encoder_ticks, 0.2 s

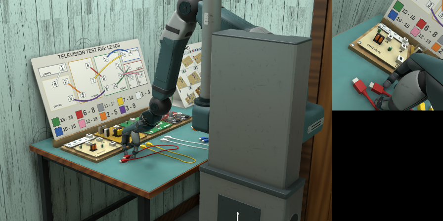R joints -96 56 110 -24 13, -22 537 15, -14 1 -99, 8 100 0, 11, tips 15 28 125, 15 66 125, 6 44 74. Torso joints 695. Base. Camera -1162 -565 698, 74 60 -31, 63 -77 0
952,2690,3299,1775,2201,11,15,28,125,15,66,125,6,44,74,695,0,0,2048

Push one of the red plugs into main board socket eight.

951,2691,3299,1774,2202,5,16,33,125,15,61,125,6,43,74,694,0,0,2048
